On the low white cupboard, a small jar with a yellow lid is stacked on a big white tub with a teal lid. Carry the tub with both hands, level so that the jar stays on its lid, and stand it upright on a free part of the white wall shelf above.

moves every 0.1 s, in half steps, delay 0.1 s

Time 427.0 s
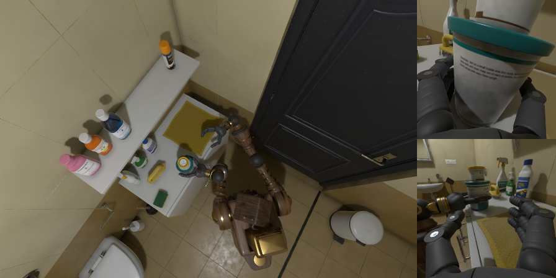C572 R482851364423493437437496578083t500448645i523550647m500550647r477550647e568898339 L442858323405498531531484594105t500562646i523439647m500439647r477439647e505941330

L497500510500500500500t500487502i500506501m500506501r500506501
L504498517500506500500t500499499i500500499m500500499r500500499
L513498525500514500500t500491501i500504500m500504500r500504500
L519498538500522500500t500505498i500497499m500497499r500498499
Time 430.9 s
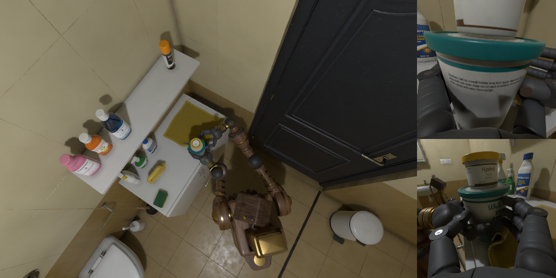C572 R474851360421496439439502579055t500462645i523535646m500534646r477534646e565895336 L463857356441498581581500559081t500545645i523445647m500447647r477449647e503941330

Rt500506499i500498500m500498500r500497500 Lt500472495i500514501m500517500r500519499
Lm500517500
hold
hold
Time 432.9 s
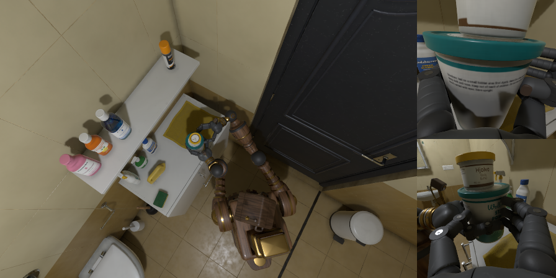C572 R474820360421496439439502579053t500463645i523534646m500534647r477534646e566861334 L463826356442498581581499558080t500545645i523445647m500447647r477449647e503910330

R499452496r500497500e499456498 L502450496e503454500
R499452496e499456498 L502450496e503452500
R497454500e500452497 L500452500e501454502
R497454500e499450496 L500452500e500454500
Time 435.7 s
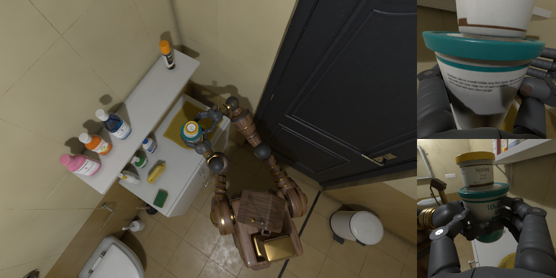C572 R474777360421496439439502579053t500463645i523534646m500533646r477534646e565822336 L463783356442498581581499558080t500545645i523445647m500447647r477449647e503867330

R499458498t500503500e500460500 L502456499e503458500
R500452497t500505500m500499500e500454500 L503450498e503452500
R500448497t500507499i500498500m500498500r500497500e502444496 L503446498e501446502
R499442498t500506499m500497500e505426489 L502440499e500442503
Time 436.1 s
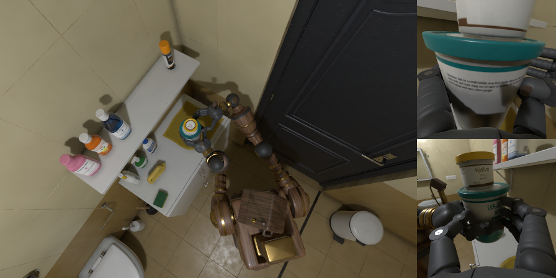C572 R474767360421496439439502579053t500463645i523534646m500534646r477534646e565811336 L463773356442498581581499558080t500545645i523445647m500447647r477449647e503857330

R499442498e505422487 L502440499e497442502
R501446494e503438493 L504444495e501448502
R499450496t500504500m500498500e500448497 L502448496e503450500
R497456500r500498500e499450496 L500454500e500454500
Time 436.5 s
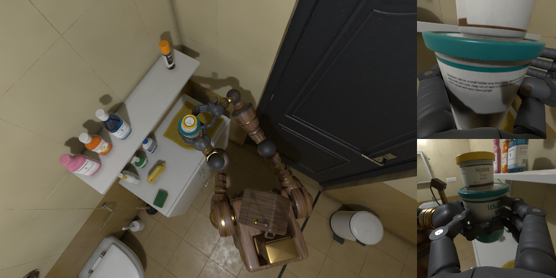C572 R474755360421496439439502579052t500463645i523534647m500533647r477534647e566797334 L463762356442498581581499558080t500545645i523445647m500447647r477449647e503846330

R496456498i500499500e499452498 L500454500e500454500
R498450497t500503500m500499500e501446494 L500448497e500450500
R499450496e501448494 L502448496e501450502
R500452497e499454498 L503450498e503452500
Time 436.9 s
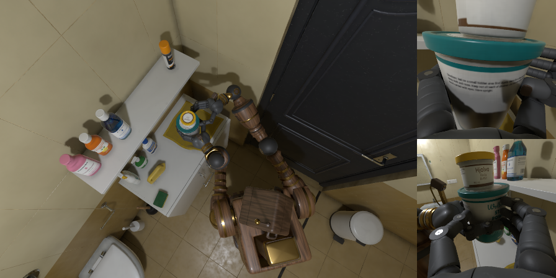C572 R474745360421496439439502579053t500463645i523534647m500534647r477534647e566785333 L462752356441498581581499559080t500545645i523445647m500447647r477449647e502836330

R499456498e498468504 L504454499e504456499
R500456500e499470506 L503454500e506454501
R500454497e498460501 L504452499e503452500
R500454497e500460500 L503452498e503454500
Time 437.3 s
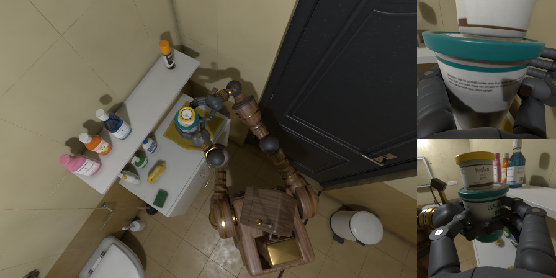C572 R474736360421496439439502579053t500462645i523534647m500534647r477534647e566777334 L463742356442498581581499558080t500545645i523445647m500447647r477449647e503826330

R499452496e500456500 L502450496e503452500
R498452497t500503500r500499500e500452497 L502450499e503452500
R499452498e500450497 L502450499e503450500
R500452497e500450497 L503450498e503450500
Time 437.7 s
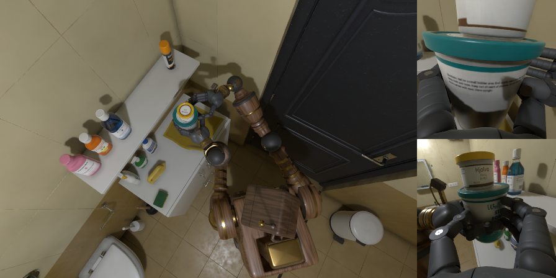C572 R474726360421496439439502579053t500462645i523534647m500534647r477534647e566767334 L463732356442498581581499558080t500545645i523445647m500447647r477449647e503816330

R499454496e498464501 L503452498e503454500
R500454493e497464502 L504452495e503454500
R499454496e500454497 L502452496e501454502
R500454500e502450496 L503452500e503452500
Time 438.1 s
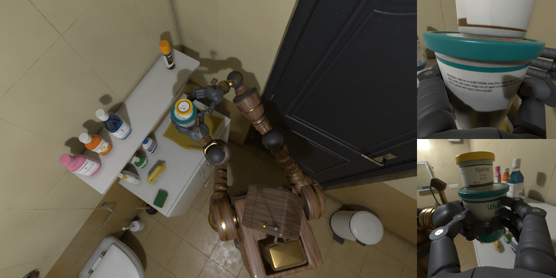C572 R474716359421496439439502579053t500462645i523534647m500534647r477534647e566757334 L462723355442498581581499558080t500545645i523445647m500447647r477449647e502806330

R501454502e500454500 L504452502e504454499
R500454500e500462503 L503452500e506454501
R500452497e500458500 L503450498e503452500
R499452496e499452498 L502450496e503452500
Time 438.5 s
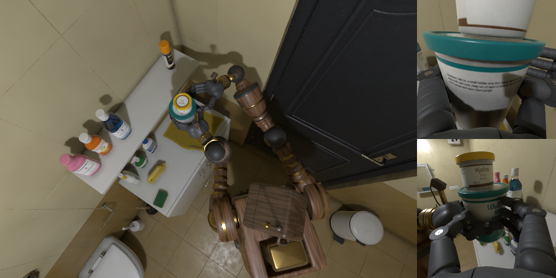C572 R474706360421496439439502579053t500462645i523534647m500534647r477534647e566748334 L463713356442498581581499558080t500545645i523445647m500447647r477449647e503796330

R499452496e499456498 L502450496e503452500
R497454495e498462501 L502452496e503454500
R498454497e498460501 L500452497e501454502
R498454497e499454498 L502452499e501452502
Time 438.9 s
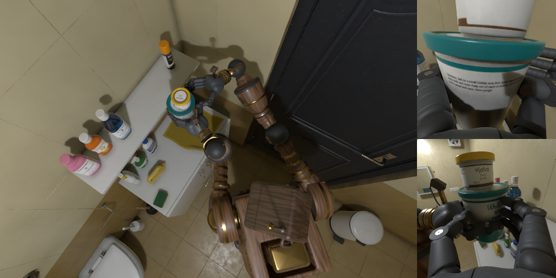C572 R474698360421496439439502579053t500462645i523534647m500534647r477534647e566741334 L463704356442498581581499558080t500545645i523445647m500447647r477449647e503789330

R499452496e500450497 L503450498e503450500
R499452496e499454498 L503450498e503452500
R499458496e496472505 L503456498e504458499
R500464497e494490512 L503462498e506464498
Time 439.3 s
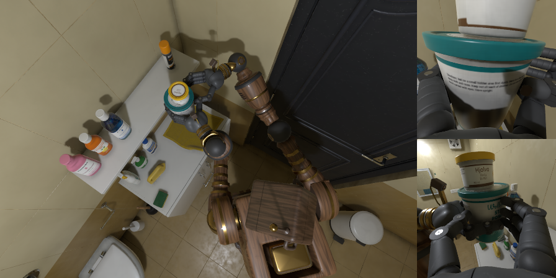C572 R474687360421496439439502579053t500462645i523534647m500534647r477534647e566729335 L463693356442498581581499558080t500545645i523445647m500447647r477449647e503777330

R499472498e494494509 L502470499e507470500
R499478498e497488502 L502476499e504478499
R499484496e500488497 L502482496
R501488494 L504486495
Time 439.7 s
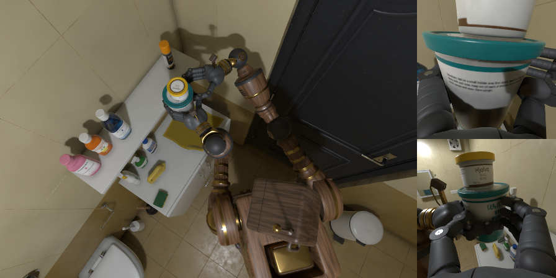C572 R474682360421496439439502579053t500462645i523534647m500533647r477534647e565727336 L463689356442498581581499558080t500545645i523445647m500447647r477449647e503772330

R499494496 L502492496
hold
R497498500 L500496500
Lm500517500r500520500
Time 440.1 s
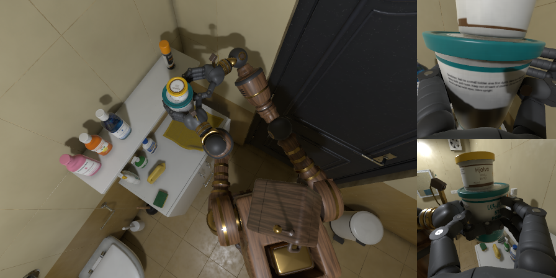C572 R474682360421496439439502579053t500462645i523534647m500533647r477534647e565725335 L462688356442498581581499558080t500545645i523445647m500447647r477449647e503772330

hold
R502500499500504500500 L504498502
R500506510500506500500 L502504513500504500500
R497518527500510500500 L499516530500510500500
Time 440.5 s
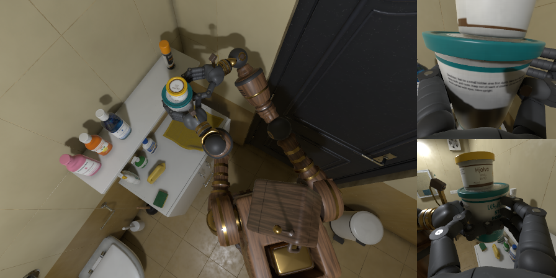C572 R474683361420496441440502580053t500462645i523534647m500533647r477534647e565728336 L462689357443498582582499557080t500545645i523445647m500447647r477448647e502773330

R492528537500514500500 L492526545498512501500
R487538551500518500500 L487536558498516501500
R486544559500522500500 L485542569500522500500
R485548565500526500500 L484546578500524500500
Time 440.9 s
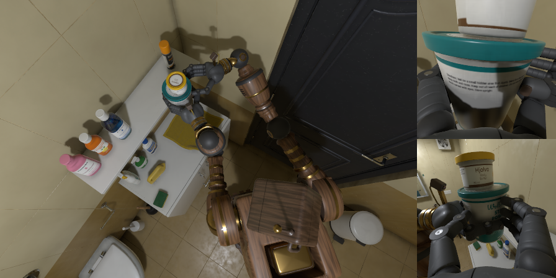C572 R472691372413496451451502587053t500462645i523534647m500533647r477534647e566734339 L460697370453498588588499547080t500545645i523445647m500447647r477448647e490783326

R484550568500526500500 L482546579498524501500
R483548566500526500500 L484546578498526501500
R483548566499528498500 L484546578498526501500
R480548565500528500500 L483546576501526502500
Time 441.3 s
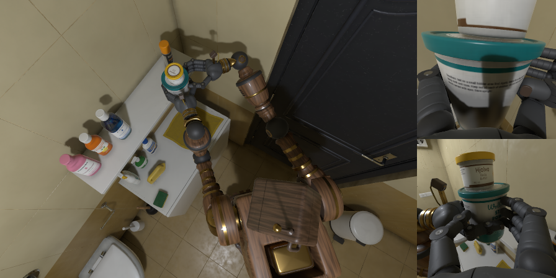C572 R468702388405496469469503595053t500463645i523534647m500534647r477535647e566741341 L456708388471498596596499529080t500545645i523445647m500447647r477448647e473793318

R478546562500528500500 L482544574501528502500
R478546562500530500500 L480544575498528501500
R477548568500532500500 L481544580498530501500
R478544562500530500500 L482540574501528502500
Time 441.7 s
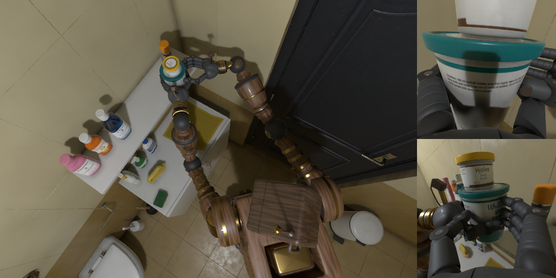C572 R463712403401496490490502599053t500463645i523534647m500534647r477535647e566744341 L452719405493498600600499507080t500545645i523445647m500447647r477448647e461797311

R481534550500526500500 L486530559501524502500
R484524533500520500500 L489520540500518503500
R488514521500514500500 L493510525500512503500
R493506510500510500500 L495502511501506502500
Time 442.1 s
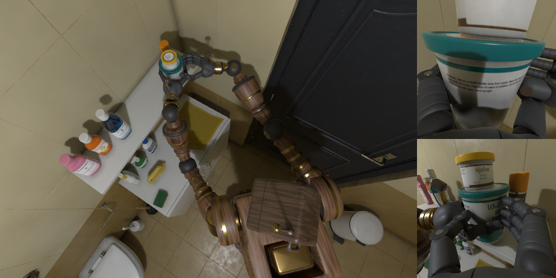C572 R460719412400496504504503600053t500463645i523534647m500534647r477535647e565743341 L449726417508498600600499492080t500545645i523445647m500447647r477448647e457796309

R497500502t500502500
L503494498
hold
hold
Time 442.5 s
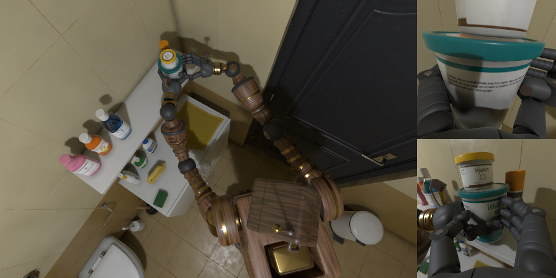C572 R459720413400496506506503600053t500463645i523534647m500534647r477534647e565744340 L448726417509498600600498491080t500545645i523445647m500447647r477448647e456796309

R500498497 L505494494
R500502497 L505498494
R500506497 L504502495
R500508497 L505504497
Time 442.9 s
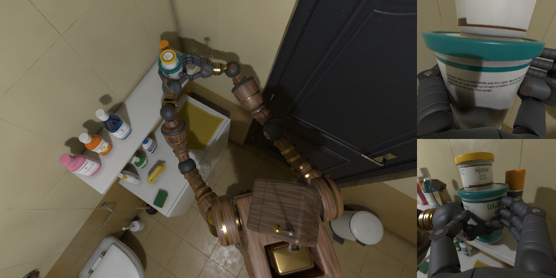C572 R459720413400496506506502600053t500462645i523533647m500533647r477534647e565744340 L448727417509498600600498491080t500545645i523445647m500447647r477448647e456796309

R500506497 L505502497
R499506496 L505502494
R501504494 L506500491
R498506494 L503502493
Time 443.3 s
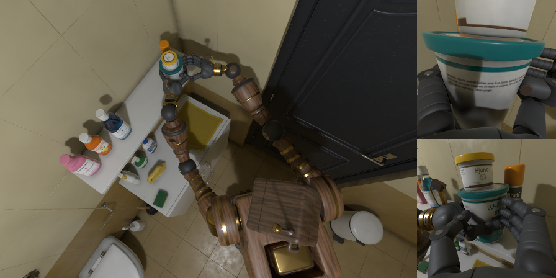C572 R460723413400496507506502600053t500462645i523533647m500533647r477534647e565748341 L449729417509498600600498491080t500545645i523445647m500447647r477448647e456798308

R498508497 L502504496
R497510500 L502508496500500503500
R498498501 L500496500500500500500
L498496501
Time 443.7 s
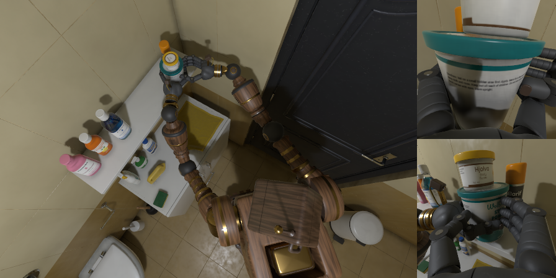C572 R460723412400496506506502600053t500462645i523533647m500533647r477534647e564749341 L449729417509497600600499491080t500545645i523445647m500447647r477448647e456798308

hold
hold
L506496498
hold
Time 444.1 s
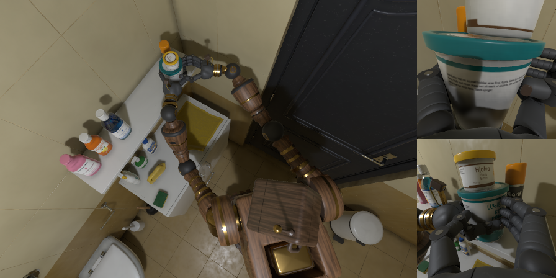C572 R460723413400496506506503600053t500462645i523533647m500533647r477534647e564749341 L449729417509497600600499491080t500545645i523445647m500447647r477448647e456798308

R499498498t500502500m500500499 L503498498t500483498i500508500m500510500r500513500
Rt500501500m500499500r500499500 L502498496498500501500t500497500i500502500m500502500r500502500
Rt500499500i500501500m500501500r500501500 Lt500501500i500499500m500499500r500499500
Rt500497500i500503500m500503500r500503500 Lt500502500i500498500m500498500r500498500
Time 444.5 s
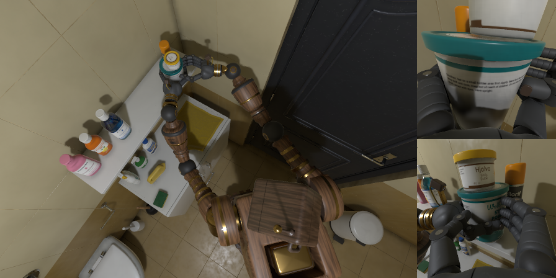C572 R460723413400496506506502600054t500462645i523533647m500533646r477534647e564750341 L449730417509498600600500491084t500546645i523443647m500445646r477447646e456798308

Rt500496500i500505500m500505500r500505500 Lt500503501i500497501m500497501r500497501
Rt500493500i500508500m500509500r500508500 L502498496t500509501i500494501m500495501r500495501
Rt500485500i500514500m500514500r500513500 Lt500522500i500489501m500486500r500487500
Rt500488500 Lt500518500i500488500m500489500r500489500
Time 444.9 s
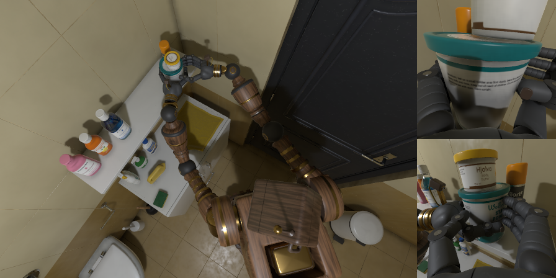C572 R459723412400496506506502600068t500455645i523541647m500542647r477542647e564750341 L449729416509498600600500491099t500554646i523436648m500438647r477440647e456798307

R502500503t500493500 Lt500514499i500491499m500495499r500493499
R503500505 Li500498499
Rt500501500 Li500503500
Li500504500
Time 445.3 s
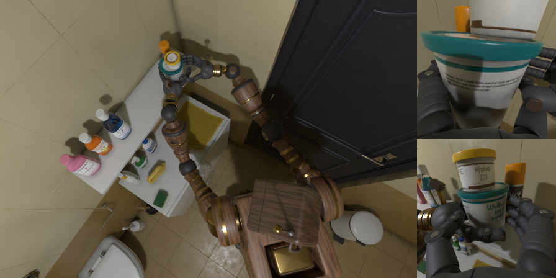C572 R460723413400496507507503600082t500449645i523549647m500549646r477549647e564749341 L449730417509498600600500491116t500567645i523429647m500433646r477433646e456798308

L499498496
R500498497 L498498494
R505500497 L497498490
R510498497 L496498483i500502500
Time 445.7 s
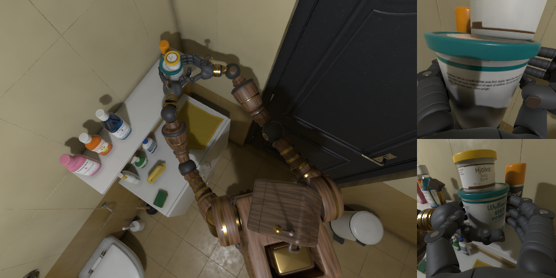C572 R460723413400496507507502600082t500449645i523549647m500549646r477549647e564751341 L449729416509498600600500491118t500568645i523431647m500433646r477433646e456798307

R518498497 L494498475
R529496496 L493498459
R539498497 L493496446
R547494496 L494494433
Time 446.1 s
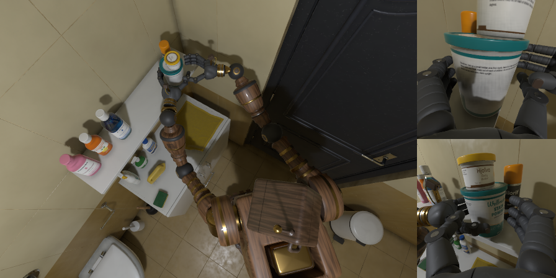C572 R466723412400496507507503600082t500449645i523549647m500549646r477549647e565760342 L447729408509498600600500491118t500568645i523433647m500433646r477433646e450801302

R553494495 L494494426
R555496495 L495494423500500500500
R550496494 L496496429
R540494494 L498496442
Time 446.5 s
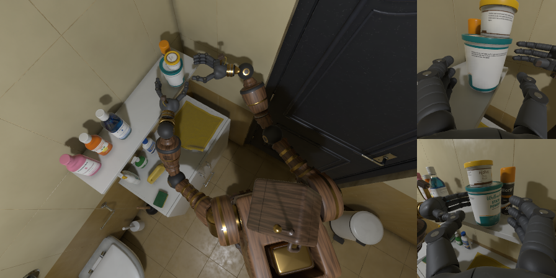C572 R476722412400497507507503600082t500449645i523549647m500549646r477549647e568768343 L446728394509498600600500491118t500568645i523433647m500433646r477433646e441802292

R527496496 L499496461
L497498482
L496500498
hold
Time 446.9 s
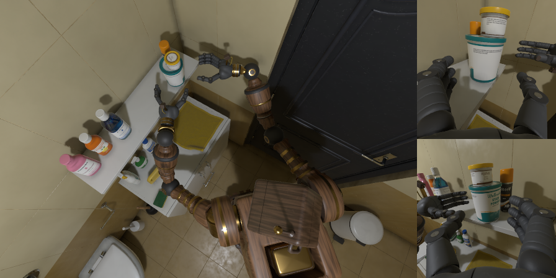C572 R481722411400496507507503600082t500449645i523549647m500549646r477549647e570771343 L446728387509498600600500491118t500568645i523433647m500433646r477433646e434801283

R499498498
hold
hold
R503496498 L500496497
